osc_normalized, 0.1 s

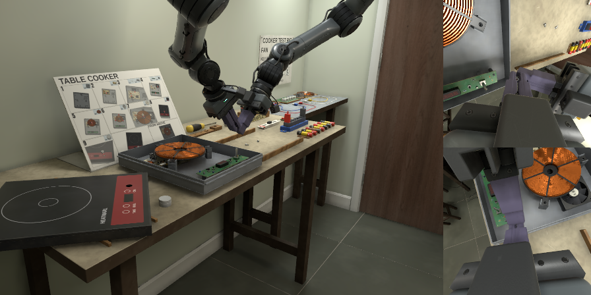R 345 131 911, 1 64 -77, 100 -2 0, 3. L 347 157 926, -1 -57 -82, -2 -82 57, 7. Base. Camera -396 927 1195, 68 -66 -30, -69 -72 2

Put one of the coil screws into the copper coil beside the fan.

[0.000, 0.000, 0.000, 0.000, 0.000, 0.000, 0.67, 0.000, 0.000, 0.000, 0.000, 0.000, 0.000, 1.00, 0.000, 0.000, 0.000]
